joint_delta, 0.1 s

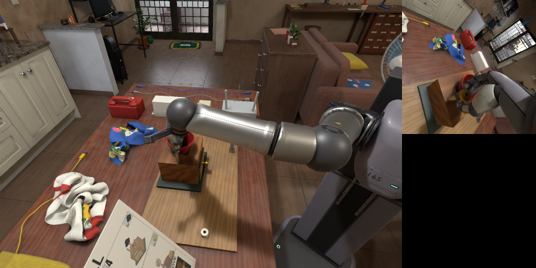R joints 108 -10 -86 78 43 -71 54, 437 -491 1059, 0 1 -100, -47 -88 -1, 28, tips 12 19 104, 20 59 105, 5 60 105, -8 34 50. Torso joints 752. Base. Camera 713 -104 1501, -54 -54 -65, -70 72 -1

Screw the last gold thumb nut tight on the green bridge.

R624465610655569740129501t500500500i500500500m500500500r500500504 B500500500
